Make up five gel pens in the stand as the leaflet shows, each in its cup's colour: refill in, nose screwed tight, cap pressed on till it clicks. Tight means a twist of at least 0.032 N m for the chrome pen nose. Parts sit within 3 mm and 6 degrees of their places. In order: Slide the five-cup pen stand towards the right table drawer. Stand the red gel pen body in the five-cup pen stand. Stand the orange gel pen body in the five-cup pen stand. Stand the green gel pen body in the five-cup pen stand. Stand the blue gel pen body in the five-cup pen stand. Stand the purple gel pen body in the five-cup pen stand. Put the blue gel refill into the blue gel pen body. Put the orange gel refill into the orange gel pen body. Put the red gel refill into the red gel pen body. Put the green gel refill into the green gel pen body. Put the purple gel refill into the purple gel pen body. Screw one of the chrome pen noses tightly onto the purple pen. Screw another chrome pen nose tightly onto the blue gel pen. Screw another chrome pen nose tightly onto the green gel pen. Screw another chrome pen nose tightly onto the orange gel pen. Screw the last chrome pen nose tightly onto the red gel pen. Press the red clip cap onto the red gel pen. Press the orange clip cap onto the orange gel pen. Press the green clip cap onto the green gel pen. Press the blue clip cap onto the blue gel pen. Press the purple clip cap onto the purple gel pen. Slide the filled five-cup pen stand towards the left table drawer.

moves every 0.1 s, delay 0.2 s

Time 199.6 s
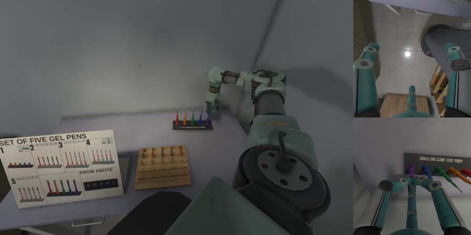C542 R552638416500600500403500522003t500490646i508504646m492504647e577560352 L393575243499600500572501570142t500582647i571459647m429459647e370535179 E455542

R500498498500423500500
R501498498500423500500
R501498498500423500500
R501498498500422500500
R501498499501422500500
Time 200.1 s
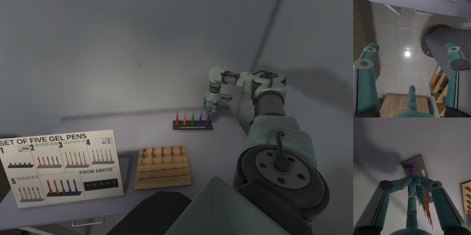C542 R552638416500600500437500422003t500490646i508504646m492504647e577561352 L393575243499600500572501570142t500582647i571459647m429459647e370535179 E455542

R501498499501422500500e498500502
R500498499501423500500
R500498499500427500500
R500498499500447500500
hold
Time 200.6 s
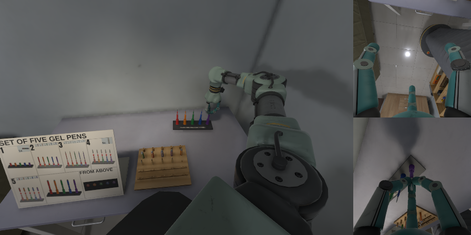C542 R552638416500600500542500409003t500490646i508504646m491504647e577561352 L393575243499600500572501570142t500582647i571459647m429459647e370535179 E455542

hold
hold
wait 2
R500501498
R500503498500504500500
R500503498500524500500
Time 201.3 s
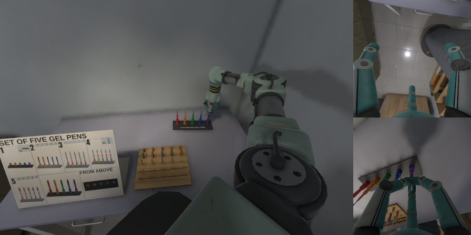C542 R553638416500600500564500423003t500490646i508504646m491504647e577562352 L393575243499600500572501570142t500582647i571459647m429459647e370535179 E455542

R500501499500548500500
R500501499500567500500
R500501499500575500500
R500501498500577500500
R500501498500577500500e497496502
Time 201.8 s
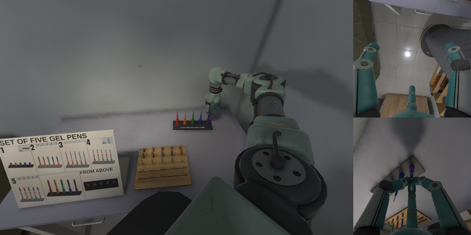C542 R553639417500600500515500401003t500490646i508504646m492504647e577562353 L393575243500600500572501570142t500582647i571459647m429459647e370535180 E455542

R500501498500578500500
R500501499500578500500
R500501499500578500500
R500501499500578500500
R500501499499578500500
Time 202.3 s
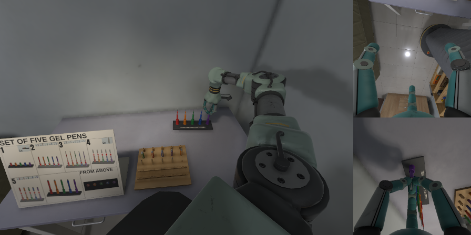C542 R552639417500600501418500442003t500490646i508504646m492504647e577561353 L393575243500600500572501570142t500582647i571459647m429459647e370535180 E455542

R500501499499578500500e494497502
R500501499500578500500
R501501499500578500500
R501501499500578500500
R501501499500578500500t499515492i485492491m516488488
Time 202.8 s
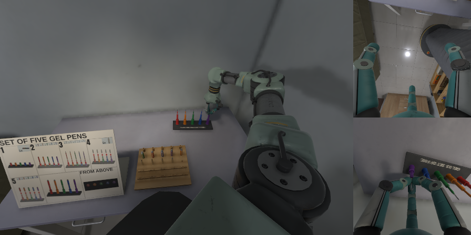C542 R552639417500600500412500548003t500490646i508504646m492504647e576560353 L393575243499600500572501570142t500582647i571459647m429459647e370535180 E455542

R501501499500578500500e495497503
R501501499500578500500
R501501498500578500500
R502501498500578500500
R502501498500578500500e496496502
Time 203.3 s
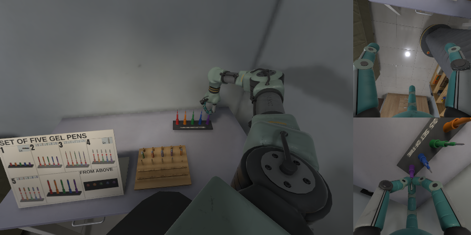C542 R552639417500600500505500600003t500490646i507504646m492504646e575558354 L393575243500600500572501570142t500582647i571459647m429459647e370535180 E455542

R502501498500578500500
R501501498500578500500
R501502498500578500500
R501501498500578500500t499515492i486490491
R501501498500574500500e497496501
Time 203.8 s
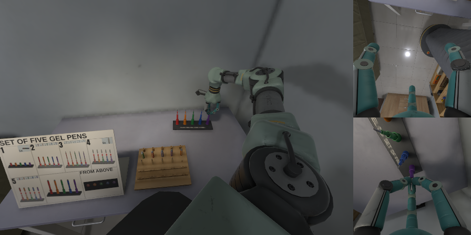C542 R552639417500600500592500539003t500490646i507504646m492504646e575557354 L393575243500600500572501570142t500582647i571459647m429459647e370535180 E455542

R501499498500553500500
R500496498500525500500
R500496498500488500500
R500497498500458500500
R500497499500438500500
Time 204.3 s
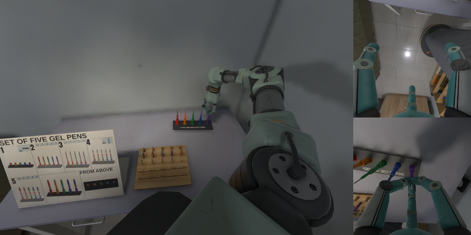C542 R553638417500600500594500465003t500489646i508503646m492504646e575555354 L393575243500600500572501570142t500582647i571459647m429459647e370535180 E455542

R500497499500430500500
R500498499500428500500e498502500
R500498499500428500500
R499498499500428500500
R499498498500428500500
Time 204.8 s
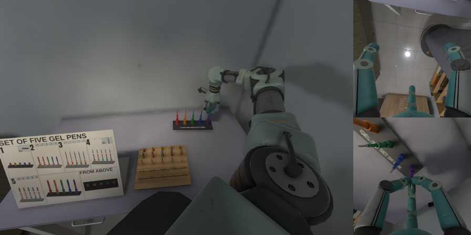C542 R553638417500600500586500550003t500489646i508503646m492504646e575557353 L393575243499600500572501570142t500582647i571459647m429459647e370535179 E455542

R500498498500427500500
R500498498500427500500
R500498498500427500500e498502501
R499498498500428500500
R499498498500428500500
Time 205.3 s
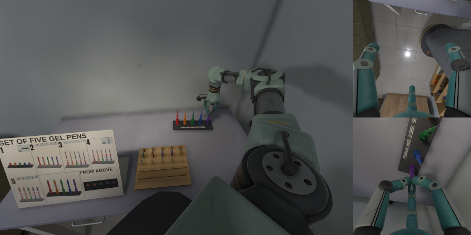C542 R552638417500600500499500600003t500489646i508503646m492504646e576558353 L393575243499600500572501570142t500582647i571459647m429459647e370535179 E455542

R500498498500428500500t499516491i485492490m516489489
R500498498500427500500
R500498498500427500500
R500498498500427500500e498500500
R501498498500427499500
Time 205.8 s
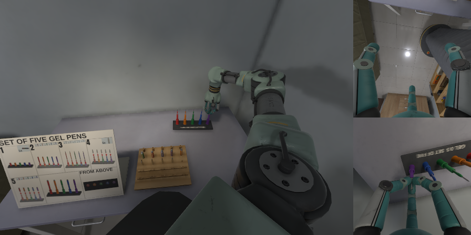C542 R552638416500600500413500549003t500490646i508504646m491504646e576560353 L393575243499600500572501570142t500582647i571459647m429459647e370535179 E455542

R500498498500427500500
R500498498500428500500
R500498498500428500500
R501498498501428500500
R501498498501427500500
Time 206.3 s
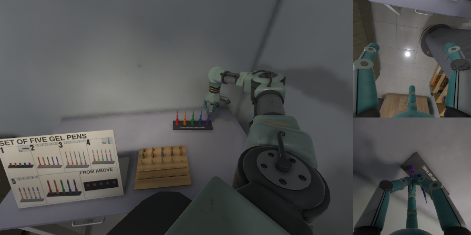C542 R552638416500600500414500449003t500490646i508504646m491504646e577561352 L393575243499600500572501570142t500582647i571459647m429459647e370535179 E455542

R501499498500431500500
R501501499500450500500
R500503499500477500500
R500503499500515500500e495497502
R499501498500546500500
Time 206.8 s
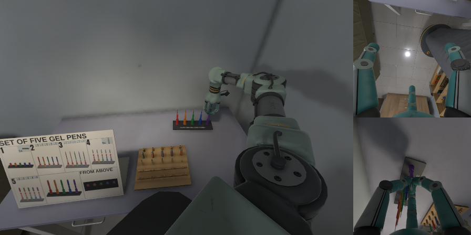C542 R553639416500600500488500401003t500490646i507504646m491504646e577562352 L393575243499600500572501570142t500582647i571459647m429459647e370535179 E455542

R500501498500566500500
R499501499500575500500t499516491i486490491
R500501499500577500500t499516491
R500501499500578500500t499516491
R500501499500578500500t499516491i486491491
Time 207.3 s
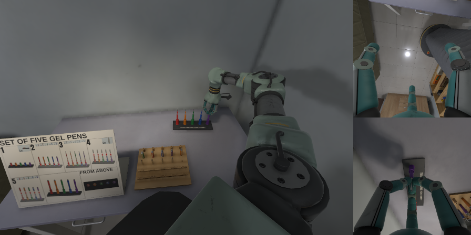C542 R552639417500600500427500432003t500490646i508504646m492504646e577561353 L393575243500600500572501570142t500582647i571459647m429459647e370535180 E455542

R500501499500578500500t499516491
R500501499500578500500t499516491e494496504
R500501499500578500500t499516491
R500501499500578500500t499516491
R501501499500578500500
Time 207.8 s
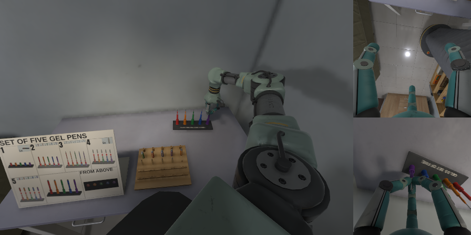C542 R552639417500600500406500535003t500490646i508503646m492505646e576559353 L393575243500600500572501570142t500582647i571459647m429459647e370535180 E455542

R501501499500579501500
R501501499500579501500t499515491i485493491m515486489
R501501499500578500500
R502501499500578500500t499515491i484495491m514485489e495495503
R501501498500578500500
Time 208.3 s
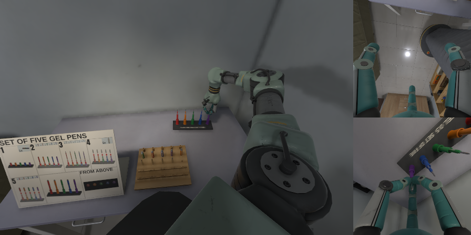C542 R552639417500600500501500600003t500490646i509502646m493506646e575559353 L393575243499600500572501570142t500582647i571459647m429459647e370535180 E455542

R501500498500574500500
R501499498500554500500
R501497498500530500500
hold
Rt499515492i483495491m514485489
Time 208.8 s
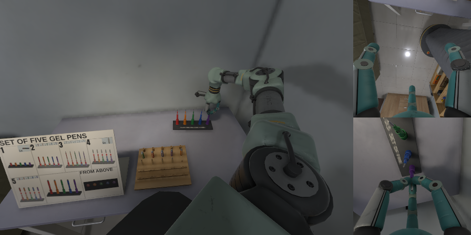C542 R552639417500600500576500565003t500490646i509503646m493506646e575557354 L393575243500600500572501570142t500582647i571459647m429459647e370535180 E455542

Rt499511494i489498495m510488492
Ri490497495
Rt499512494m512489492
R500498499t499512494i490494494m513491491
Rt499511494i490492493m515494491
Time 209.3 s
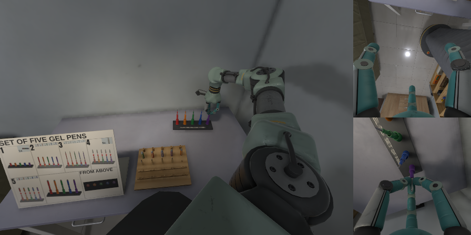C542 R552639417500600500580500560004t500490646i507506646m490502647e575557353 L393575243499600500572501570142t500582647i571459647m429459647e370535179 E455542

Rt499510494i490490493m516495491
Rt499513493i487486490m520494489
R501500499t499516490i483484486m524493485
R503501500t499516490i482483486m525493484
R504502501t499517490i482483485m526494484
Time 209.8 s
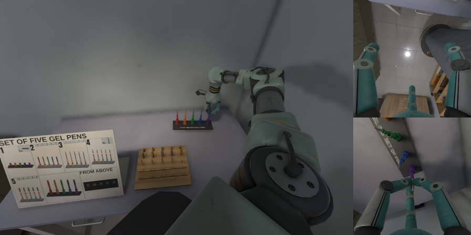C542 R552639417500600500580500560003t500492645i506507646m489500646e575557353 L393575243499600500572501570142t500582647i571459647m429459647e370535179 E455542

R504502501t498518489i480481483m528494482
Rt498519488i479480482m529494481
Rt498519488m530494481
Rt498519488m530495481
Rt498519488i479481482m530496481
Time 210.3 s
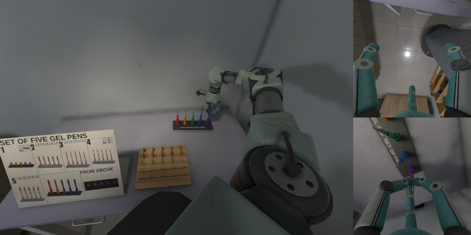C542 R553639418500600500580500560002t500492645i506506646m490499646e575557354 L393575243500600500572500570142t500582647i571459647m429459647e370535180 E455542

Rt498519488m531496481
Rt498519488m531497481
R504501499500510500500t498519488i479480482
R504501498500524500500t498519487i480480481m532498480
R505501498500527500500t498519487
Rt498519488m531498481
Rt500513492i476497485m518487485
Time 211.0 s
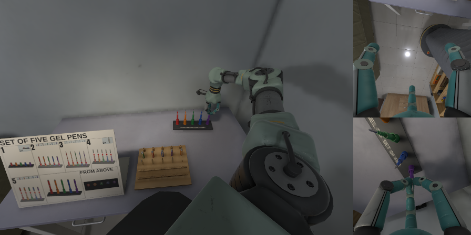C542 R553639417499600500588501548001t500493645i509500646m491502646e575557354 L393575243500600500572500570142t500582647i571459647m429459647e370535180 E455542

Rm511485488
Rt500509494i476504488
hold
R501499501500501500500t500510493i475503486m511481487
Rt500512494i472501485m513480487
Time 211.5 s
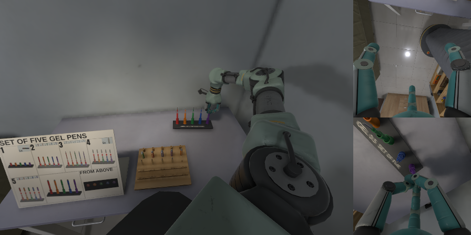C542 R554640417500600500592500538002t500500641i508487641m506509640e575557354 L393575243500600500572500570142t500582647i571459647m429459647e370535180 E455542

Rt500512494i471501484m514480487
R502499500t500508497i477504490m509484492
R500499499500500500500t500501499i484508495m502488497
Rt500495502i493513501m494493502
Rt500494502i493513501m494493502
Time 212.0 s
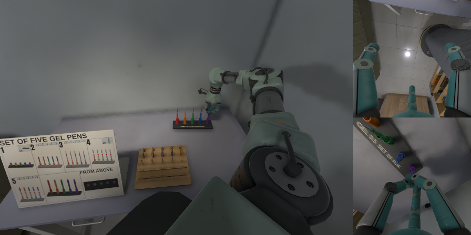C542 R554640417500600500593500538002t500500643i508487643m506509642e575557354 L393575243500600500572500570142t500582647i571459647m429459647e370535180 E455542

Rm494494502
Ri494512501
Rt500499500i494506499m504496496
R500498501t500495501i498508501m500498498
R499497501t500488503i505513504m492502500
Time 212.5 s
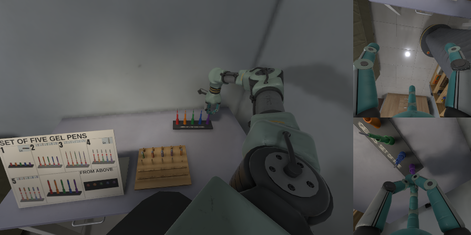C542 R553640417500600499592500538000t500498644i507488642m498507646e575557354 L393575243500600500572500570142t500582647i571459647m429459647e370535180 E455542

R498497501501500500500t500484503i511517505m488505501
R499497501t500484503m489504501
Rt500492501i509512502m491501501
R500497499500495501500t500498501i501509501
R500497498500476501500t500501500i499506500m498498500
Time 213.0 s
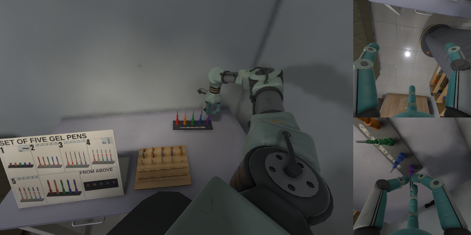C542 R553639417500600500592500538019t500481646i516502646m488512646e575557353 L393575243500600500572501570142t500582647i571459647m429459647e370535179 E455542

R500498498500455500500t500502500i497503500
R500498498501439500500m500499500
R500499498501433500500i499500500
R500498499500431500500
R500498498500430499500
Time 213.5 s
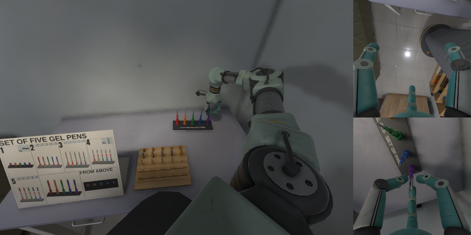C542 R553639417500600500562500578021t500482647i516509647m484510647e575558353 L393575243499600500572501570142t500582647i571459647m429459647e370535179 E455542

R500498499500430499500e495501503
R500498499500430500500
R500498499500431500500
R500498498500431500500
R500498498501431500500
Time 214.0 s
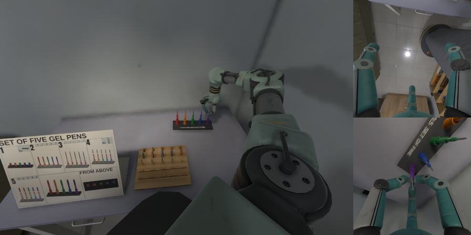C542 R553639417500600500467500594021t500482647i516509647m484509647e575559353 L393575243499600500572501570142t500582647i571459647m429459647e370535179 E455542

R500498498500430500500
R500498498500430500500
R500498499500430500500
R500498499501431500500e498500501
R500498499501436500500
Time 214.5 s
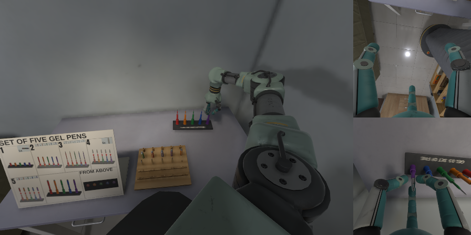C542 R553639417500600500403500523021t500482647i516509647m484509647e576561353 L393575243499600500572501570142t500582647i571459647m429459647e370535179 E455542

R500498498500455500500
R500498498500476500500
hold
hold
hold
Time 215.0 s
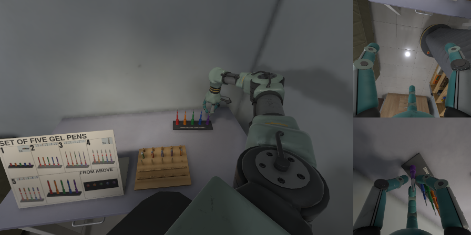C542 R553639417499600500411500455021t500482647i516509647m484509647e576561353 L393575243499600500572501570142t500582647i571459647m429459647e370535179 E455542

Rt500501500i499499500m501499500
R499498498t500505500i496497500m504497500
R498498497500500499500t500505500
Rt500505500i496497500m505497500
Rt500505500i495497500m505498500
Rt500505500i495498500m505498500
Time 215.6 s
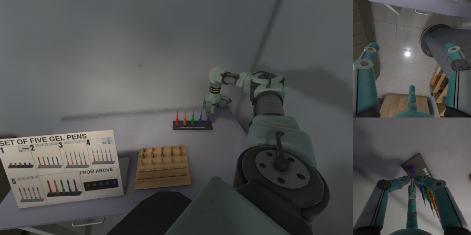C542 R553639417500600500411500455011t500487647i512507647m488507647e576561353 L393575243499600500572501570142t500582647i571459647m429459647e370535179 E455542

Rt500505500i495497500m505497500
Rt500503498i496498497m504497497
Rt500508495i489494493m511493493
Rt500513492i483490488m517490488
Rt500514492i482490488m518490488
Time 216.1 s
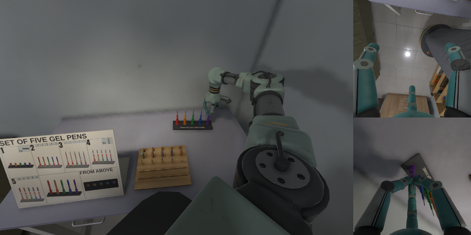C542 R552639417500600500411500455005t500490647i509505647m491505647e576561353 L393575243499600500572501570142t500582647i571459647m429459647e370535179 E455542

Ri483490488
hold
Rt500512493
Rm518491488
hold
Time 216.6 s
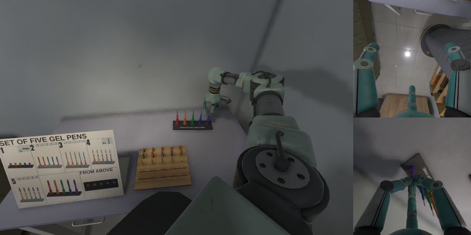C542 R552639417500600500411500455003t500491646i509504646m491504646e576561353 L393575243499600500572501570142t500582647i571459647m429459647e370535179 E455542

hold
R500497499
R500496499
R500498499
R500501498501504500500
R500502498501524500500
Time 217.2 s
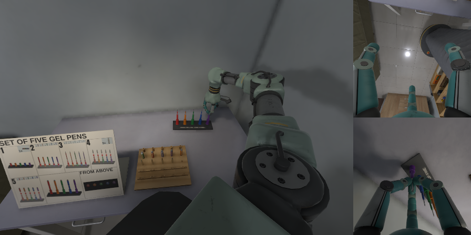C542 R552639417500600500411500455003t500491646i509504646m491505646e576561353 L393575243499600500572501570142t500582647i571459647m429459647e370535179 E455542

R500501498501546500500
R500499498500563500500
R500499499500570501500
R500499499500573501500
R500499499500573501500
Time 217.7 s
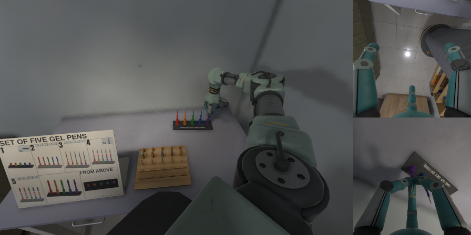C542 R553640417501600500400501504003t500491646i509504646m492505646e576561353 L393575243499600500572501570142t500582647i571459647m429459647e370535180 E455542

R500499498500573500500e496495502
R500499498500573500500i482492489
R500499498500573500500
R500499499500574500500
R500499499501574500500
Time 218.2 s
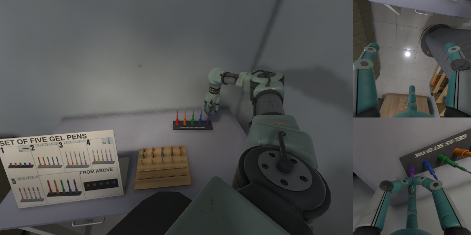C542 R552640417500600500455500589003t500491646i509504646m492505646e576559353 L393575243499600500572501570142t500582647i571459647m429459647e370535180 E455542

R500499499501574500500
R500499498501573500500
R501499498500569501500e496495503
R501497499500550500500
R501495499
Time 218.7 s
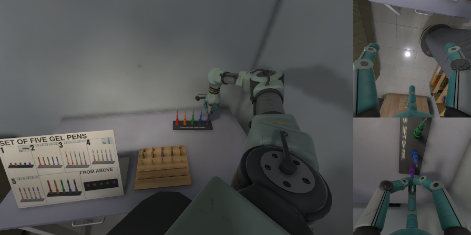C542 R552640417500600501556499583003t500491646i509505646m492505646e576558353 L393575243499600500572501570142t500582647i571459647m429459647e370535180 E455542

R500496499500510500500
hold
R500497498
hold
hold
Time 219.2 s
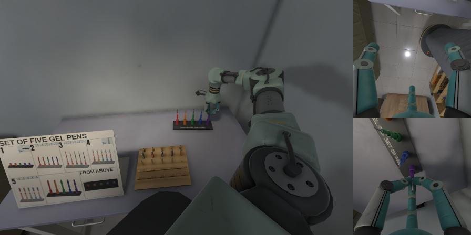C542 R552639417500600500580500560003t500491646i509505646m492505646e575557353 L393575243499600500572501570142t500582647i571459647m429459647e370535179 E455542

hold
R501499500t500514492i480488486m520490486
R502501501t500518489i476486481m525487481
R503502501t500519489i475486481
R503502501m525487480
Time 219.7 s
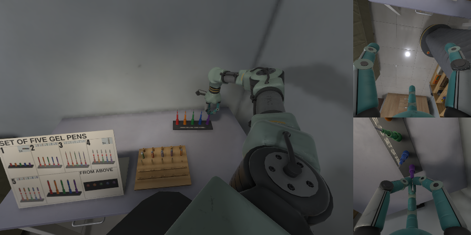C542 R553639417500600500580500560003t500491646i509504646m492505646e575557353 L393575243499600500572501570142t500582647i571459647m429459647e370535179 E455542

hold
R503500500
hold
hold
R503501499500514500500
R504501498500527500500
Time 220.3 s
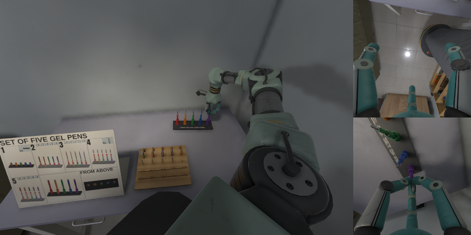C542 R553640418500600500580500560003t500491646i509504646m492504646e574558354 L393575243500600500572500570142t500582647i571459647m429459647e370535180 E455542

R504501498500526500500
Rt500519488m524487482
R504500499500506499500
Ri473489481m523486482
hold
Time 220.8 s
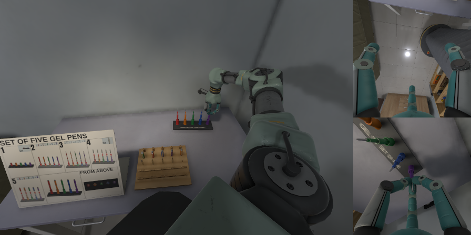C542 R553640417499600500592501538003t500491646i509503646m493505645e575558354 L393575243500600500572500570142t500582647i571459647m429459647e370535180 E455542

hold
R504501498500515499500i473490481m522485483
R504501498500527499500
R504501498500526499500
hold
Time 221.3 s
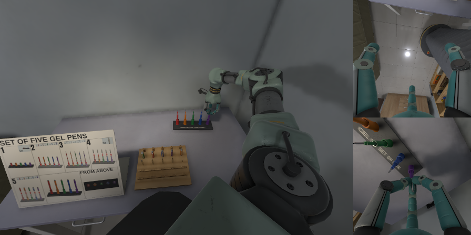C542 R553640417500600500597500526003t500491646i510503646m493505645e575558354 L393575243500600500572500570142t500582647i571459647m429459647e370535180 E455542

hold
R504501498500502500500
Ri472491481m521484483
hold
R504501498500509499500
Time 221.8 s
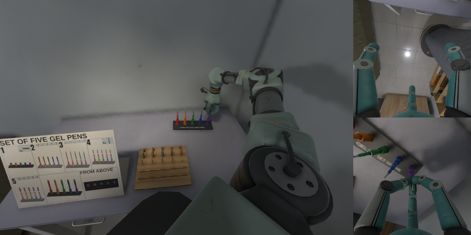C542 R553640417499600500599500513003t500491646i509503646m493506645e575557354 L393575243500600500572500570142t500582647i571459647m429459647e370535180 E455542

R504501498500522499500
R504501497500527499500
R504501498500521499500t501520488i472492481m521483483
hold
hold
